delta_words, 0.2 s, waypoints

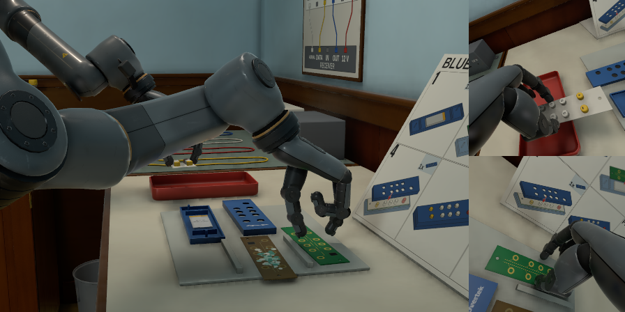R 114 243 748, 0 100 1, 100 0 4, 14, tips 17 25 123, 25 67 125, 6 44 75, -13 40 67. L -100 200 1034, 11 96 -27, -92 0 -38, 15, tips 17 -24 123, 25 -69 125, 6 -44 67, -13 -41 60. Camera 275, 0 19 98, 100 0 0

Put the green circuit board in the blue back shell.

R left 1 down 4 open 1t500499500i500500500m500500500r500500500 L right 0 close 15t500495499i499505499m500500500r500500500
